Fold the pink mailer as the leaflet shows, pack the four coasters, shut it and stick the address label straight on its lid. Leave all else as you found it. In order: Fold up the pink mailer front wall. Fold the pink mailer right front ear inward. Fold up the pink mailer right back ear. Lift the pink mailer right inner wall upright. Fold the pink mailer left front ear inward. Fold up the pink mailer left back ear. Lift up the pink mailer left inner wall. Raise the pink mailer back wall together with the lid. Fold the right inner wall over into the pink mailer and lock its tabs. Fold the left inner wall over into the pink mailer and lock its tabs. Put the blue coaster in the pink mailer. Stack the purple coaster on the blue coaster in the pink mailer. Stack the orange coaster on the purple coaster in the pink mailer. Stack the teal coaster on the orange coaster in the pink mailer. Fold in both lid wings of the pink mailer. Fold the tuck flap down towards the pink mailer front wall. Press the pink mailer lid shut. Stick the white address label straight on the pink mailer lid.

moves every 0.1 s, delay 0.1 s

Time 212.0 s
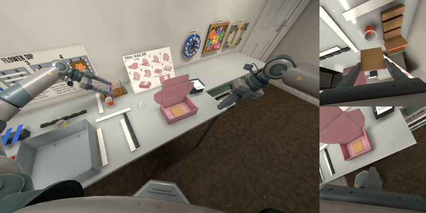C548 R580611346467594512594534493000e657558273 L420617393565572527471491595089e349576294

L553501448503520511500
L556501452504522512500
L557501455504523513500
L558501457504523513500
L558501457504523513500e529505540
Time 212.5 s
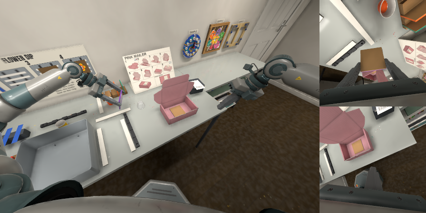C548 R580611346467594512594534493000e657558273 L443618370557581513502483599089e351576297

L558501459504523514500
L559500463504523514500
L561501469504524514500
L563501476505524514500
L565502486505524514500
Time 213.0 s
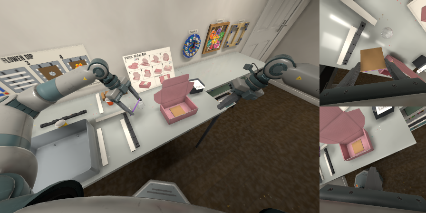C548 R580611346467594512594534493000e657557273 L469619354541591501540482590089e368579317

L566502496505523514500
L565503508504522513500
L564503517504521512500
L562503524505519511500
L561503527505518511500
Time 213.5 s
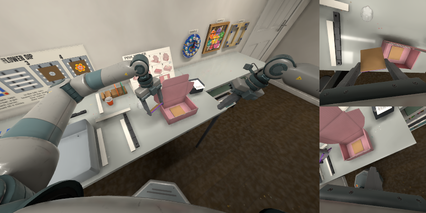C548 R580611346467594512594534493000e657557273 L498621353520598495572489569089e404577340

L560505530505517510500
L558508534504516509500
L556512537504514508500
L550513538504511506500
L534510527503507503500
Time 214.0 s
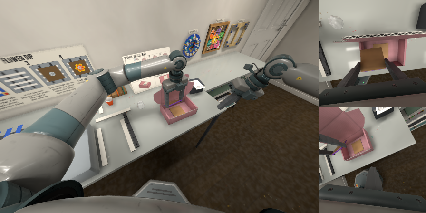C548 R580611346467594512594534493000e656557273 L524624367503600497588499547089e441570348

hold
L502501505
hold
hold
hold
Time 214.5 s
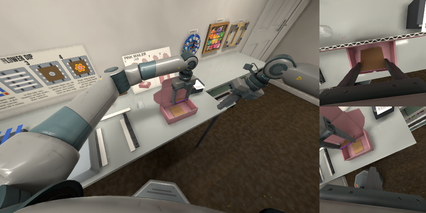C548 R580611346467594512594534493000e656557273 L533627374500600500591500541089e452568348

hold
hold
L498500499
hold
hold
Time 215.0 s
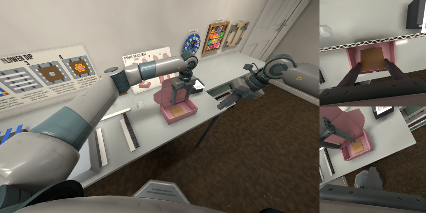C548 R580611346467594512594534493000e656557273 L533627374500600500591500542089e452568348

hold
L498518498
L497536496
L497546495
L499541495
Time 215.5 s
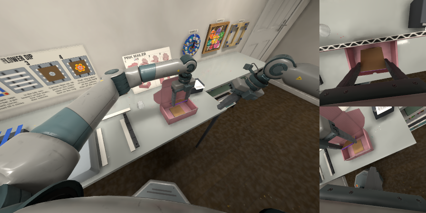C548 R580611346467594512594534493000e656557273 L533633373500600500591500542089e452572347

L501533493
L503527490
L503523490
L502524492
L500517496
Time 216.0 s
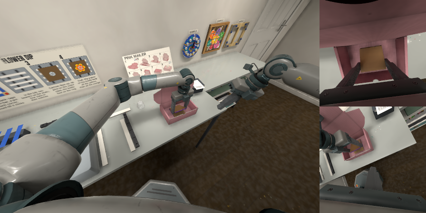C548 R580611346467594512594534493000e656557273 L534647371499600501591500542090e452580346

L499509498
hold
hold
hold
L499498499500500500519
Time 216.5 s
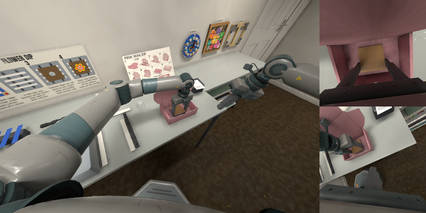C548 R580611346467594512594534493000e656557273 L534652370500600500591500541089e452582345

L499494499
L499475501
L497455503
L492441502499499499500
L485439498499498498500
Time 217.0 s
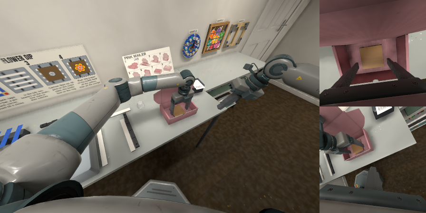C548 R580611346467594512594534493000e656557273 L534645370499600501591500541108e452578346

L470447489499495497500
L456457480498492495500
L445470473497489493500e433503498
L439480470496486491500
L436489468496483490500
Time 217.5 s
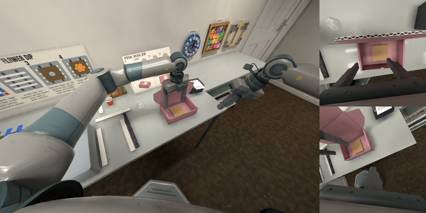C548 R580611346467594512594534493000e656557273 L520623365506600499587495549108e434570348

L436494468495481489500
L435495469495479488500
L434496474494478487500
L432495483494477486500
L431495493494476486500
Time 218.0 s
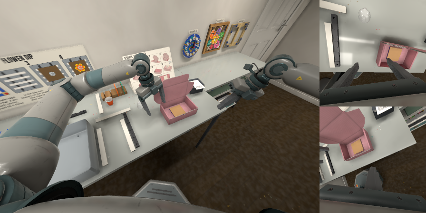C548 R580611346467594512594534493000e657557273 L493620353524597498568485572108e397577338

L431495505494475485500
L433496516494474485500
L436495527494475484500
L440495535495475485500
L442495541495475485500
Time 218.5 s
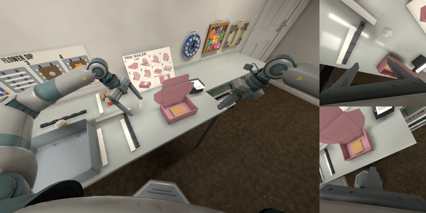C548 R580611346467594512594534493000e657557273 L464618356545589503532481593108e363578312

L443495544495475485500
L444495547495476485500
L444495548496476486500
L446496549496478488500
L447496550497480489500e497499495
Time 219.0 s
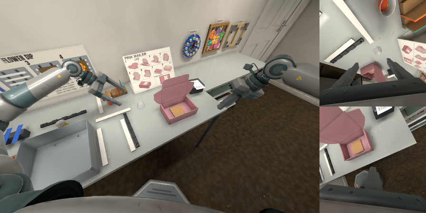C548 R580611346467594512594534493000e657557273 L439616376562577516491487599108e350576296

L450497553497483490500e504502506
L452497556498485492500
L454498558498487493500
L457499558499488494500
L459504557499489495500
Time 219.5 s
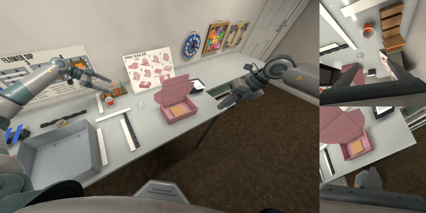C548 R580611346467594512594534493000e657557273 L416615400567568529465495593108e352577298

L464512554499491495500
L479532541499493497500
L494548526
L503541512
L503522504
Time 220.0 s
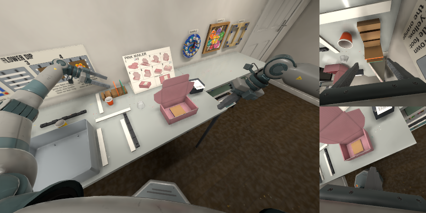C548 R580611346467594512594534493000e657557273 L403624421568564535453501588108e364582312

hold
hold
hold
hold
hold
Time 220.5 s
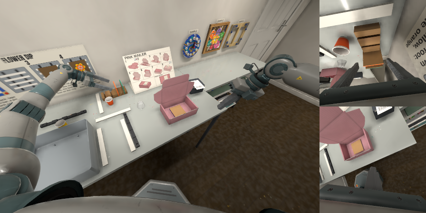C548 R580611346467594512594534493000e657557273 L403630423567565536453500588108e366584313

L502498499
hold
hold
hold
L510507503500500499500
L519515508
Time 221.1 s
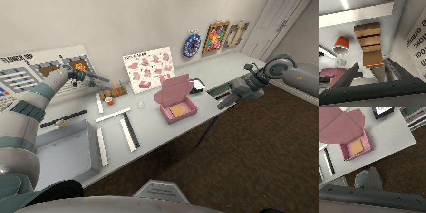C548 R580611346467594512594534493000e657557273 L404630423567565536453500588108e366584313

L524520511
L521518510
L513511506
hold
hold
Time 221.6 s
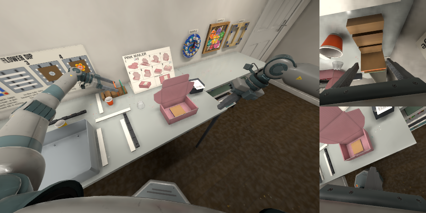C548 R580611346467594512594534493000e657557273 L412637427568564536453500588108e372588317

hold
hold
L501499499500500500475
hold
hold
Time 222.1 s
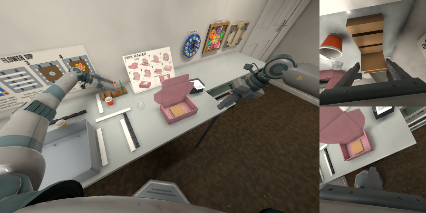C548 R580611346467594512594534493000e657557273 L412637427568564536453500588089e372588317

L500497499
L500492499
L500484498501500500492
L502468495
L506456490501502501500
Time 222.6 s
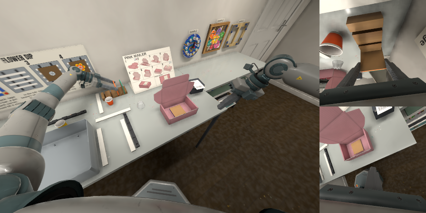C548 R580611346467594512594534493000e657557273 L412634427568564536453500588089e372587317

L516458474501505503500
L528470456501508505500
L536482443502510506500
L539488438502512506500
L540490437502513506500
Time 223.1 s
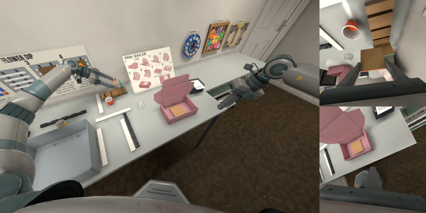C548 R580611346467594512594534493000e657557273 L422620412566568532461495592089e361582308

L541492437502514507500
L544494439502516509500
L546496440503518510500
L548497442503521512500
L548499443504523513500
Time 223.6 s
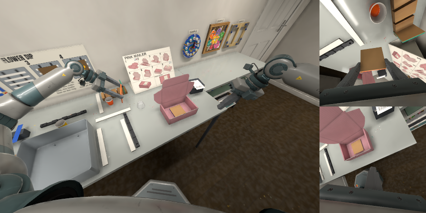C548 R580611346467594512594534493000e657557273 L440618385562575521484487598089e353579300

L549499445504525514500e515497522
L550500447504525514500
L551500449505525515500
L553501451505526515500
L556501457505526516500
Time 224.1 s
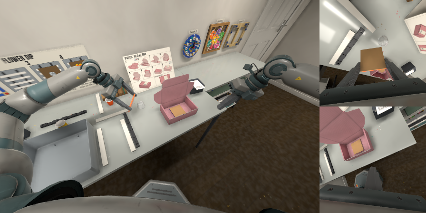C548 R580611346467594512594534493000e657558273 L462619362549587506524481595089e360578309

L559502465505527516500
L562502477505526516500
L564502489505526515500
L565502503505523514500
L565503514504522513500
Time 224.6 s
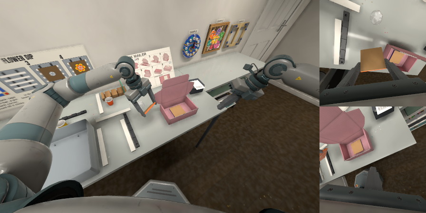C548 R580611346467594512594534493000e657558273 L488620351527596497563485576089e387578332

L563503523505520512500
L562503527505519511500
L560505531505517510500
L558507534504516509500
L556511537504514508500
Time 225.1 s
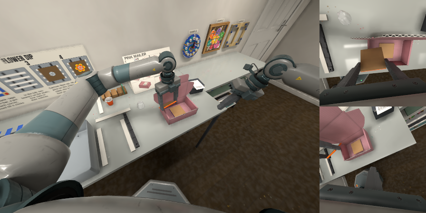C548 R580611346467594512594534493000e656557273 L516622361508600497585495553089e426572347

L551513537504511506500
L534510527503507503500
L516505514
L502501505
hold
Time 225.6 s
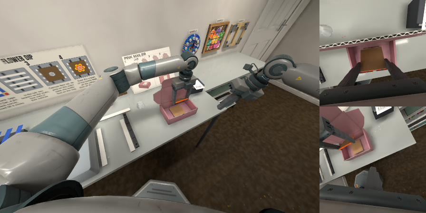C548 R580611346467594512594534492000e656557273 L533626373500600500591500541089e452568348

hold
hold
hold
hold
L498499499
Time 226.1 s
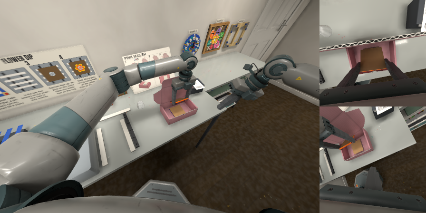C548 R580611346467594512594534493000e656557273 L533627373500600500591500541089e452568348

hold
hold
hold
L499518498
L499536496500499501500
L499544495
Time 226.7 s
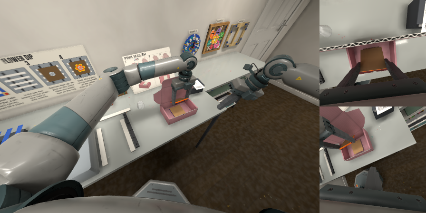C548 R580611346467594512594534493000e656557273 L533628373501600500591499541089e451569348

L501538495
L502531493
L503526491
L502523490
L501523492
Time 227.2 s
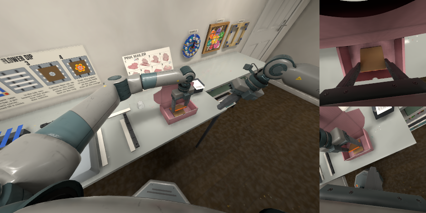C548 R580611346467594512594534493000e656557273 L534644371500600500591500542090e452578346

L500517496
L499509498499500500500
hold
hold
hold
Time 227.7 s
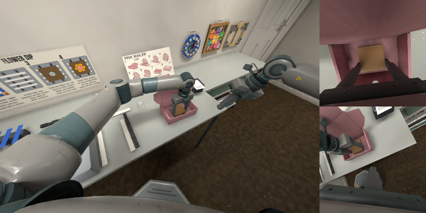C548 R580611346467594512594534493000e656557273 L534650369500600501591500542089e453581345

L498498499499500500519
L498493499
L497475502
L496454503
L488440501500499499500
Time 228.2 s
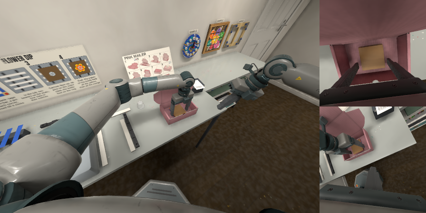C548 R580611346467594512594534493000e656557273 L534648369499600500591501542108e453580345

L479439496499497497500
L462449487498494496500
L449462477497491494500
L439476470497487492500
L435485467496483490500
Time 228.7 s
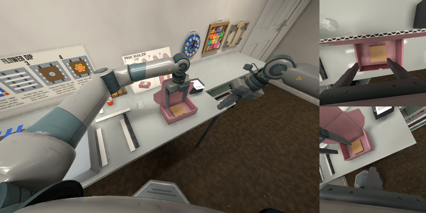C548 R580611346467594512594534493000e656557273 L523625367504600499588497547108e438569348

L434491467495480489500
L433494467494479488500
L432495473494478487500
L431495480494477486500
L430495493494474484500
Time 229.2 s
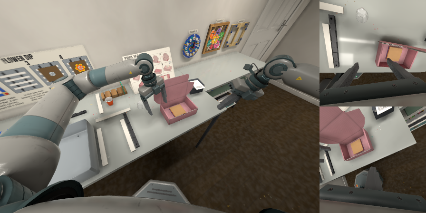C548 R580611346467594512594534493000e657557273 L495620354522597497569486571108e399575339

L430495506494473483500
L433495521493472483500
L437495533493472483500
L442495544494472484500
L445495550495472484500
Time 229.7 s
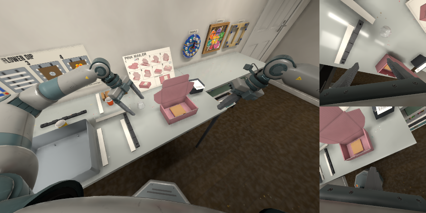C548 R580611346467594512594534493000e657558273 L466618358546589502531481593108e364578314

L448495554495473484500
L448495555495474484500
L450495557496475486500
L451496558496477487500
L454497560497481489500
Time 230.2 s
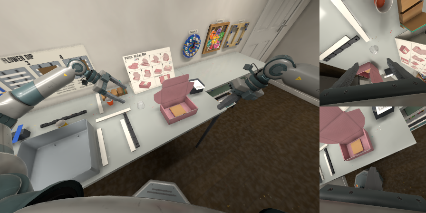C548 R580611346467594512594534493000e657558273 L442616382563576517487488598108e353578300

L456498562497484491500
L459498564498486493500
L461499564498488494500
L463503563499489494500
L467511560499490495500
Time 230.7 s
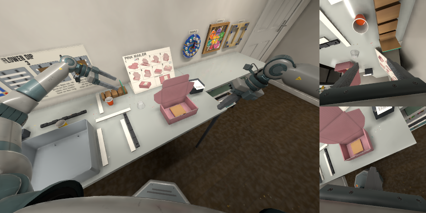C548 R580611346467594512594534493000e657558273 L422616410567568530462497593108e359580307

L481532546499492497500
L495549529500495499500
L504543513
L504523504
hold
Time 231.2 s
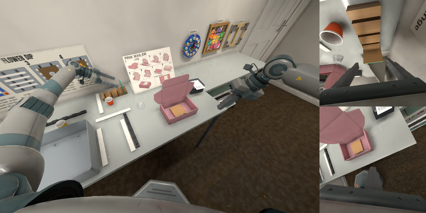C548 R580611346467594512594534493000e657557273 L414629428568564535453501588108e372585318

hold
hold
hold
hold
hold
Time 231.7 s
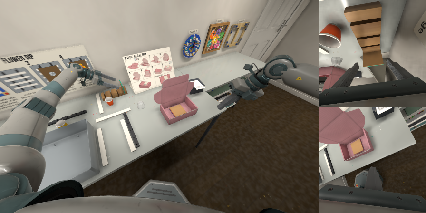C548 R580611346467594512594534493000e657558273 L415631429567564536453500588108e373586319

L502498498
hold
hold
hold
L509507504
L518514508
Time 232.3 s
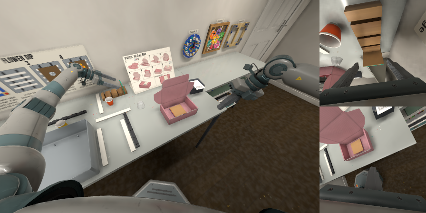C548 R580611346467594512594534493000e657558273 L415631429567564536453500588108e373586319

L523518510
L520516509
L512510505500500500500
hold
hold
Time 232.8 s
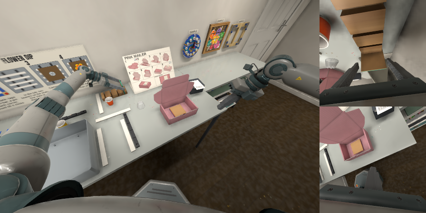C548 R580611346467594512594534493000e657557273 L423638432568564536453500588108e379589323

hold
hold
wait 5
L499499499500500500475
L499498499
L500498499
